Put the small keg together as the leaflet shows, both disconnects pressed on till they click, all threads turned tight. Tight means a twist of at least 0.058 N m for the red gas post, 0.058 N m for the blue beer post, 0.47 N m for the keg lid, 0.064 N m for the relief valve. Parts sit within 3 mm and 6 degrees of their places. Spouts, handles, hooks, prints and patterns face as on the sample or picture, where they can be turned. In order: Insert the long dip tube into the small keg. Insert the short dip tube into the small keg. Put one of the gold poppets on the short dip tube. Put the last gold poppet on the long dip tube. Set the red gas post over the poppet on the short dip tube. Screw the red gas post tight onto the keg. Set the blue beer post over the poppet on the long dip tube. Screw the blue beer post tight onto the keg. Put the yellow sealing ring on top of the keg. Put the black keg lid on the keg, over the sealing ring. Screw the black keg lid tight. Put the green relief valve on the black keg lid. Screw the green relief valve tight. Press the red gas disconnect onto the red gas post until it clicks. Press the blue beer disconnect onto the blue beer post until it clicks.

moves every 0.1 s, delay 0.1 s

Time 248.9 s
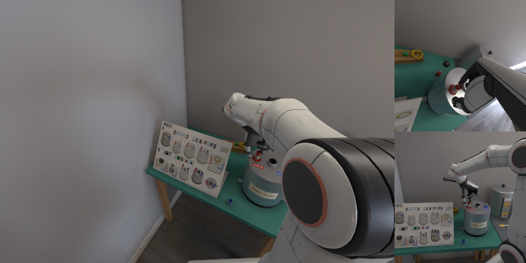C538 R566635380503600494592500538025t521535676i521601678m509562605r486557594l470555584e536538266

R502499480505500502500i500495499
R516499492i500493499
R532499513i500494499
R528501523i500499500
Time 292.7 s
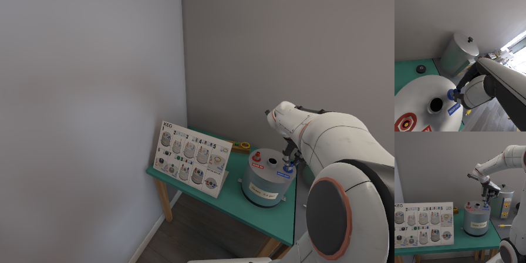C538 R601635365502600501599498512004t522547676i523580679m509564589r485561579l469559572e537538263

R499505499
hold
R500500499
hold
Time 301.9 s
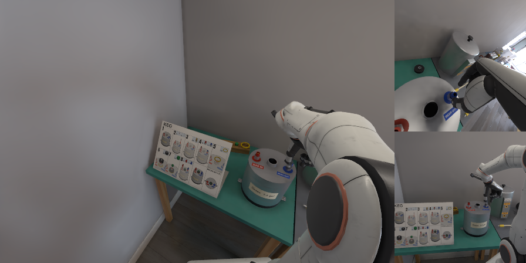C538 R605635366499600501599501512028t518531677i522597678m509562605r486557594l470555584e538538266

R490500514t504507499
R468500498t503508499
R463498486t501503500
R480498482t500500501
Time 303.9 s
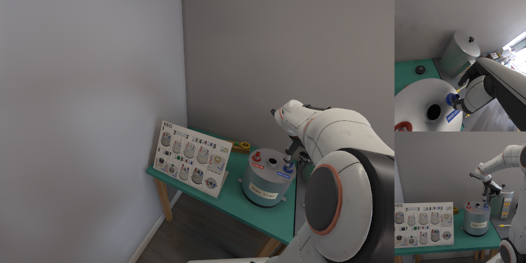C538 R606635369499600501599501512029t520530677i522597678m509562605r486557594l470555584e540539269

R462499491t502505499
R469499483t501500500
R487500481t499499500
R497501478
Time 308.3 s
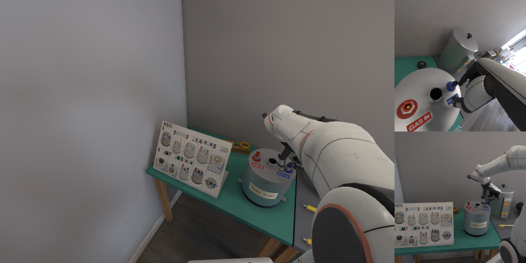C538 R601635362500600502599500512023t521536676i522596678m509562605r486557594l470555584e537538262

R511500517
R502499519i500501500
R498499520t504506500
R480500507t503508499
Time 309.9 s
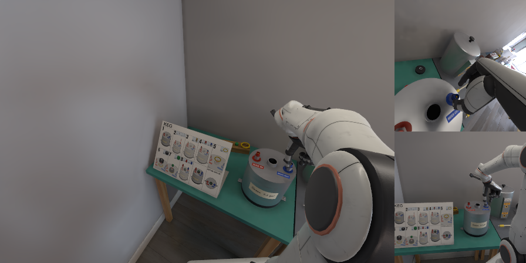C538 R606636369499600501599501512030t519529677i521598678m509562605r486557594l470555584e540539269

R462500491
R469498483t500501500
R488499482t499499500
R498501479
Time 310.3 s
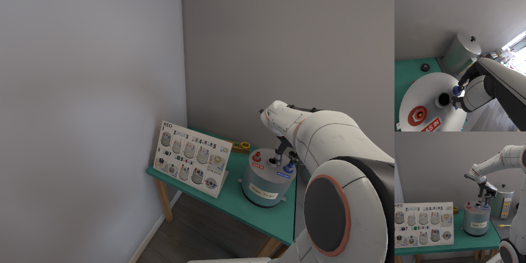C538 R595635366501600502599499512025t522536677i522603679m509562605r486557594l470555584e537538261

R501501477i499492498
R519500491i500490498
R538500508
R531500516i500499500
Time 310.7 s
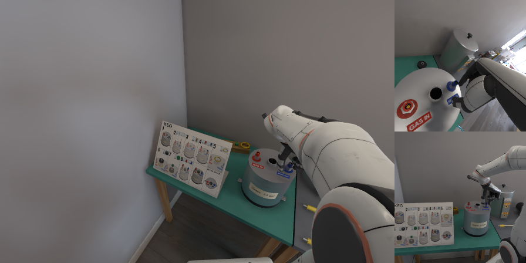C538 R600635362500600502599500512023t521535677i521597678m509562605r486557594l470555584e537538262

R512500515i500501501
R501499510
Rt504505499
Rt505507499
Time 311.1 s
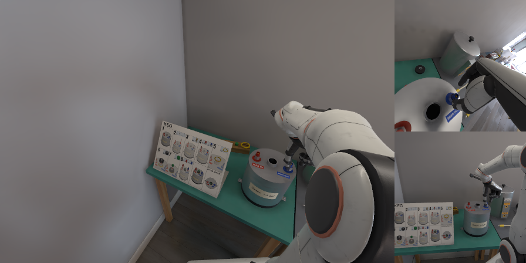C538 R606636366499600501599501512029t518530677i521598679m509562605r486557594l470555584e539538266

Rt506508499
R499499500t506509499
R492499499t507510499
R486501497t506511499
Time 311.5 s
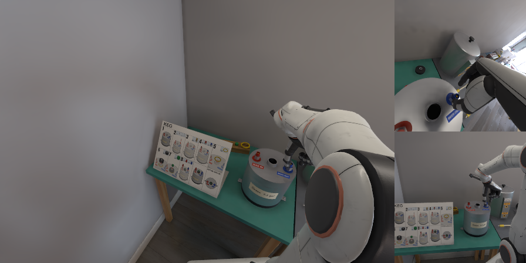C538 R605636366500600501599500512027t521532677i521598679m509562605r486557594l470555584e538538265

R488509497
R494515498t499499500
R498512499t497495500
hold
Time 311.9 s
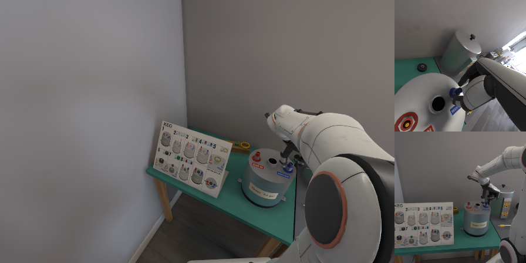C538 R601640365500600501599500512019t525540676i521598679m509562605r486557594l470555584e538538265

Rt498497500
hold
Rt499502500i500495499
Rt499504500i500493499
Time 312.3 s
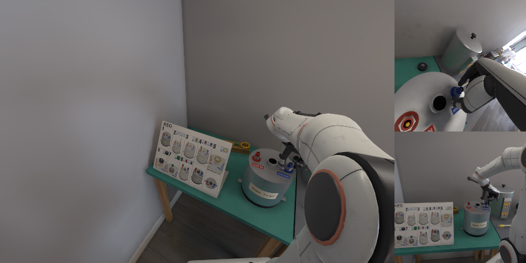C538 R601640365500600501599500512023t522536676i522597678m509562605r486557594l470555584e538538265

hold
Rt500503500i500496500
Rt500503500i500496500
Ri500496500
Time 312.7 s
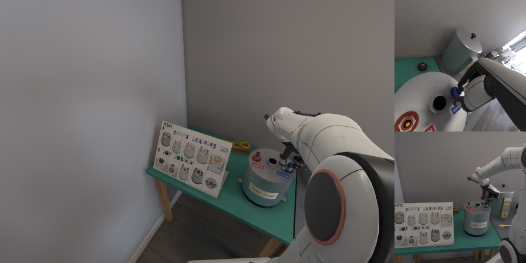C538 R601640365500600501599500512015t521540676i522590678m509562605r486557594l470555584e538538265

Rt500503500i500496500
Rt500503500i500496500
Rt500503500i500501500
Rt500500501i500501500
Rt500503499i501494498r500501499
Rt501509498i502488497m500500496r500500496l501501497
Rt501513496i502485496l501501496
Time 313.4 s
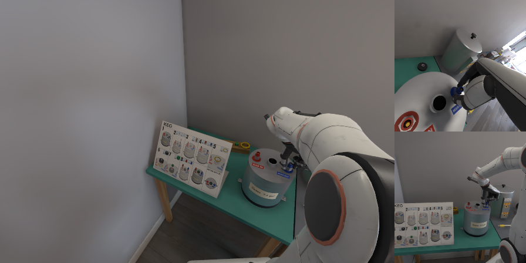C538 R601640365500600501599500512010t522543676i522587678m509562605r486557593l470555584e538538265

Rm500500495r500500496
Rm500500495r500500496l501501496
Rr500501496
Rm500500496r500501496l501501497
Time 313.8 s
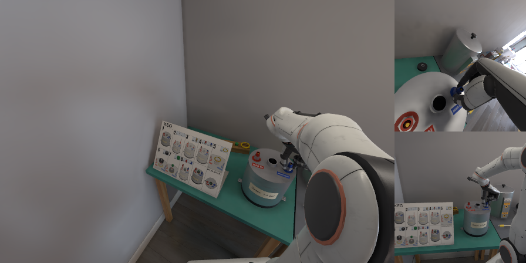C538 R601640365500600501599500512009t522544676i522586678m509563599r486557588l470557579e538538265

R500499500499502500500m500500496r500501496l500501497
R500499500500511500500
R500500500500521500500m500500496r500501496l500501497
R499500499500525500500m500500496l500501497
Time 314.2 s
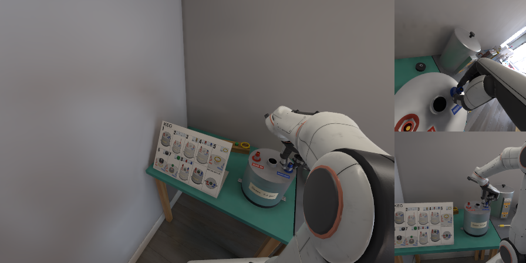C538 R601640365500600501600500500009t521544676i522585678m509563594r486558583l470558575e539539270

R499499500500526500500
R499499499499526500500m500501497r499502498
R500500499499526500500
R500500500499526500500
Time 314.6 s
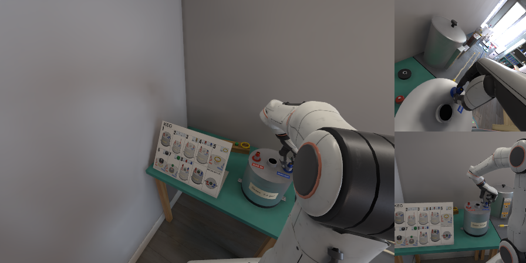C538 R601640365501600501592500462008t520545676i523584678m510563590r486559580l469559573e542541281

R499500499499527501500
R499500499500527501500t505511498r500502499
R499500499500527500500
R499500499499526500500
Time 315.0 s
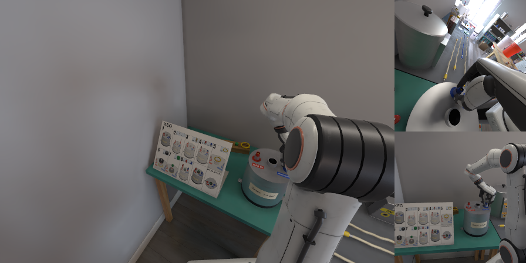C538 R601640365501600501570500428008t518546676i523584678m510564589r486561580l469559573e546545292

R500500500499526501500t507511497
R499500499500527501500
R499499499500494500500t511511497
hold
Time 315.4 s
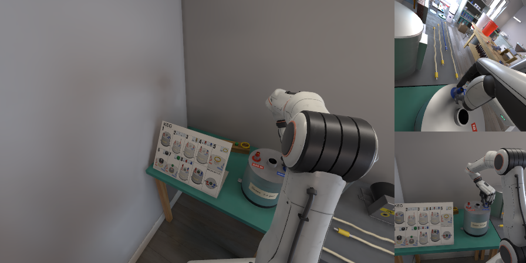C538 R600640365501600500542500409008t516545675i523585678m510564589r486561579l469559572e548547297

hold
hold
hold
R501499500500510499500
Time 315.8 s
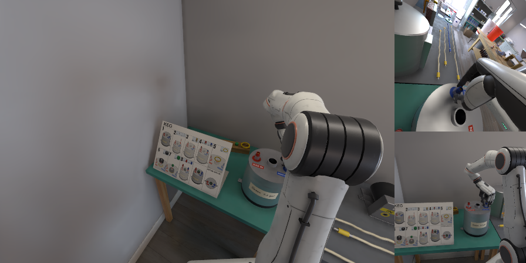C538 R600640365501600500554500416009t520545676i522585678m510564589r486561579l469559572e548546296

R501499501500521499500
R502500501501525500500
R503499501501525500500
R504499501500525500500
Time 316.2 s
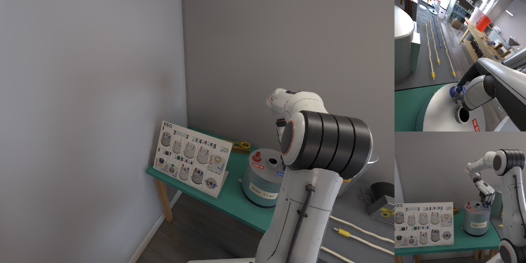C538 R600640365502600500527500404007t519546675i522585678m510564589r486561579l469559572e552550303

R504499501500525500500t509510498
R503499500500525500500
R501499500501524500500
R501500500501524500500
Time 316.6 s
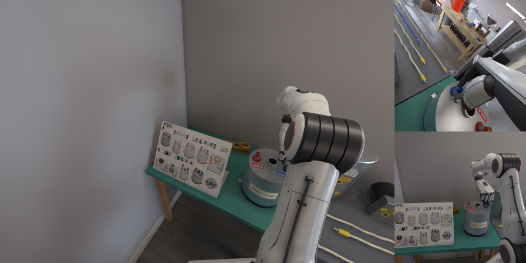C538 R600640365502600499494499400007t524546676i522585678m510564589r486561579l469559572e556554307

R501499500500525500500
R500500500500525501500
R500500500501525501500
R499499499500495500500
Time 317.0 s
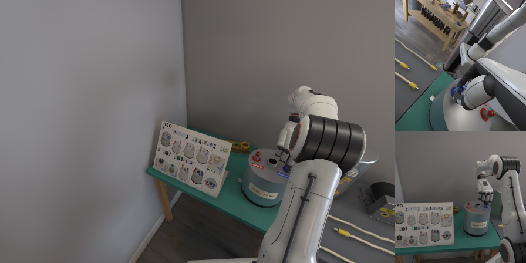C538 R600640365502600498454499411008t523545676i523585678m510564589r486561579l469559572e563558309

R498499500500484500500t500509497
Rt497508498i501487496
Rt494508498
Ri502487496
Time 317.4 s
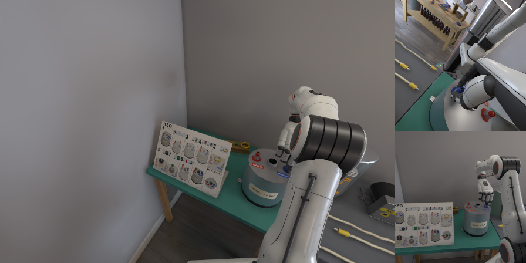C538 R601640365502600498462499407005t529548675i522584678m510564589r486561579l469559572e561557309

R497499501500502500500t494508498
R497499501500511500500
R497499500501521500500
R497499500501526500500
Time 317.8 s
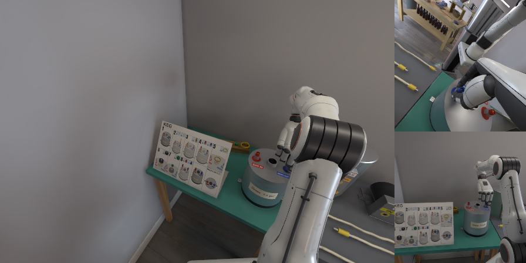C538 R601640365503600497451499413005t527548676i523584678m510564589r486561579l469559572e563558309

R497499501501526501500
R496499501501526501500
R496499502501526501500
R499499500500497500500
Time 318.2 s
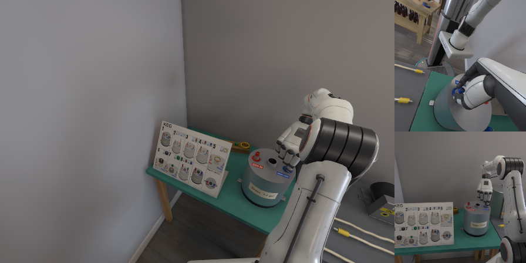C538 R601640365502600496421499438006t521547676i523584678m510564589r486561579l469559572e567558307

hold
hold
hold
hold
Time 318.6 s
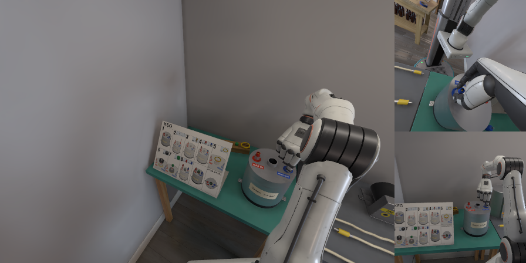C538 R601640364502600496426499433007t522546676i523584678m510564589r486561579l469559572e567558308

R499499499500500500500
hold
hold
hold
R499499499500500500500
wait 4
Rt501506498i501494498
Rt500501500i500499500
Rt500499500i500501500
Rt500499500i500502500
Rt500498500i500502500r501500500l499500500
Rt500497500i499503500
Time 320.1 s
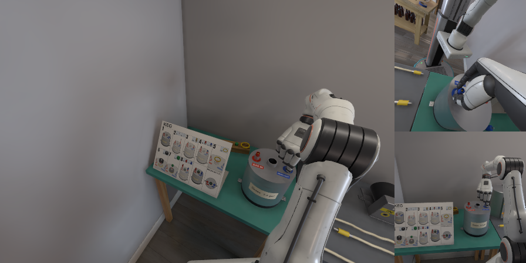C538 R601640364502600495426498433011t522543677i523586678m510564589r486561579l469559572e567558308

Rt500491500i499509500m500498504r501497504l500498503
Rt500491500i499512500m500496506r500496505l501498504
Rm499500508r499497509l502498508
Rt499498500m499500506r499499506l501500505
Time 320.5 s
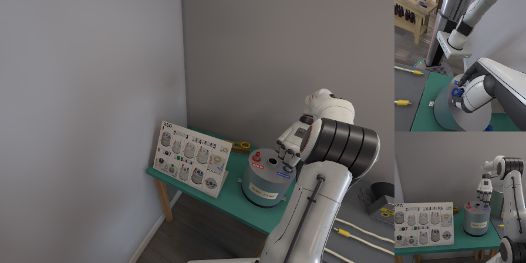C538 R601640364502600495426498433024t522534677i522598678m509561595r487557585l469557577e567558308

Rm500500505l501500503
Rm500500503r500500503l500500502
R500499499501488500500m500500503r500500503l500500502
R501500500501469500500m500500503r500500503l500500502
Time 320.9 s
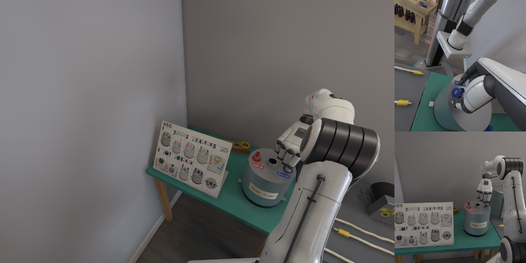C538 R601640364502600496430499428026t521534677i522599678m509561600r486557591l469557581e566558308

R500500501500456500500m500500503r500500503l500500502
R499499500500451500500m500500503
R499498499500450499500m500501503l501499501
R500498499500450499500l501499501
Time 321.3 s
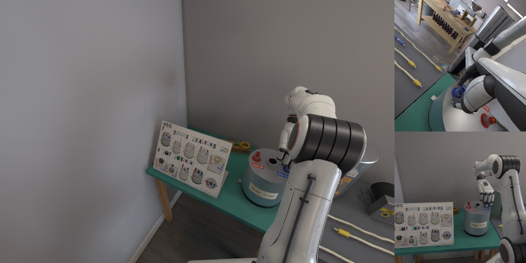C538 R601640365503600500494500400025t521534677i522599678m509561604r486557593l469556583e556554306

R500498500499450499500
R500498500499449499500
R499498500500459499500l500500501
R499498499500480499500
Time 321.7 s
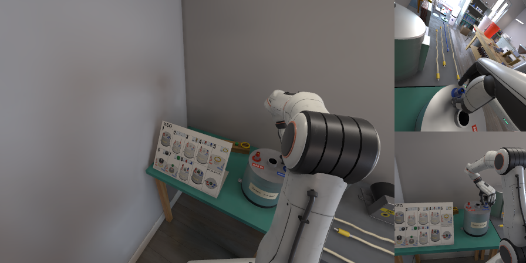C538 R601640365503600502560499420026t521534677i522599678m509562605r486557594l470556584e547545294

hold
hold
R500485499500500500500t500502500i499498500
R499469500t500508500i499493500
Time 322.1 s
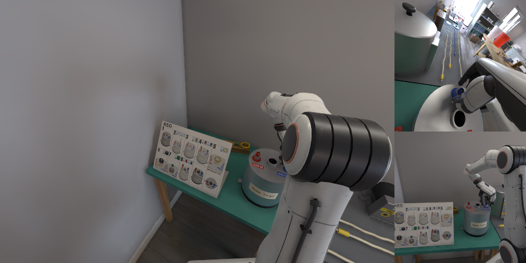C538 R601638365504600501564499423025t521534677i521599678m509562605r486557594l470556585e546545292

R498458506502498500500t500512500i500488500
R496458516503496499500t500507500i501491500
R493469531505493499500t501504499i501495499r500500499l501500499
R490485543507491499500t500501500i500498500r499500500l501500500
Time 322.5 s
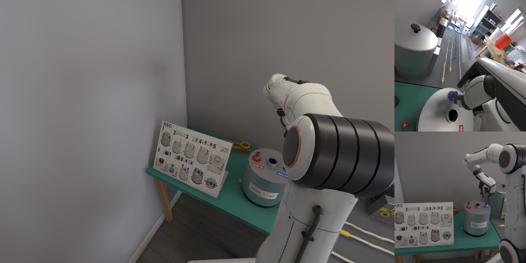C538 R600621373504600507568502427010t521544676i522589678m509562605r486557594l470556585e545544291

R489496550508490499500t500499500i500499500
R488499551509490499500t500504499i500494499m500500498r500500499l500500499
R488500552509490499500t500501500i500498500m500500501r500500501l500499500
R489500551510490500500t500502500i500498500m500500501r501500500l500499500
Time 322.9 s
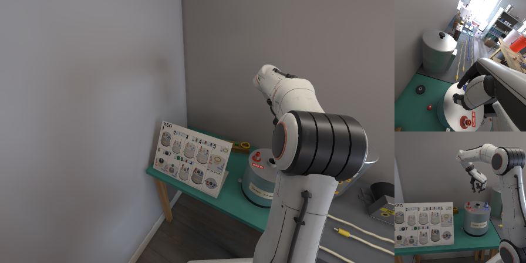C538 R595620395504598518578508438006t522547676i522584677m509562604r486557593l470556584e544548300

R489502551510490501500t501506499i501495499m500500498r500500498l500500498
R489503551510490501500t500499500i500501500m499500500r500500501l500501500
R489507551510489501500t500503499i501496499m499500499r500500499l500501499
R490512549510489501500t499498501i499504501m500500502r500500501l501500502
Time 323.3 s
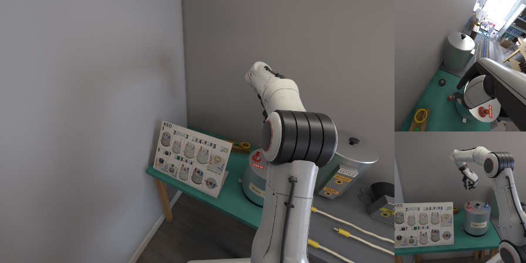C538 R590622419500595530586516452004t522548676i523583677m509562604r486557593l469556584e544553309

R491520546510490501500t500502500i500498500m501500500l501500500
R492528543510490502500t500507498i500494498m500500496r500501496l501500497
R493537537509490503500t500499501i500502501m500500501r500500501l500500501
R495542529508491502500l500500501
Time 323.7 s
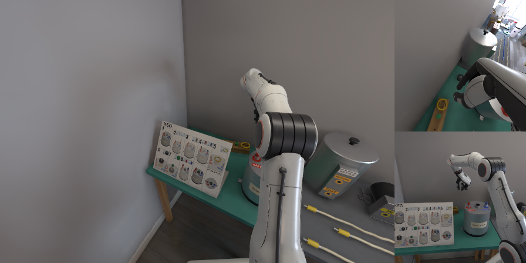C538 R586631436493592539591522465000t522552675i523579676m509562602r486557591l470556582e544558315

R496548520506495501500m500500503
R497551514
R498554508
R499554503
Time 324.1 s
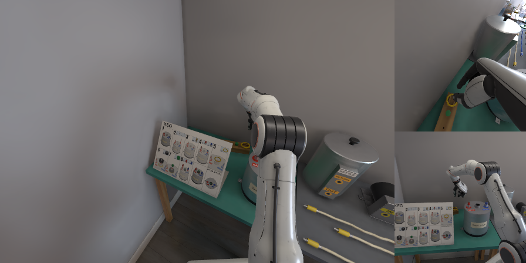C538 R584655445489589543593525472005t521547677i523585679m509562606r486557594l470556584e545565323

R499551499
R499547498
R500538498
R500527498
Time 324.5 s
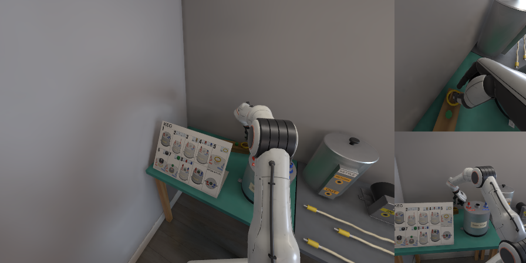C538 R584675446489589544593525472006t521547677i523585679m509562606r486557594l470556584e546571328

R500513499
R500504499
hold
hold
hold
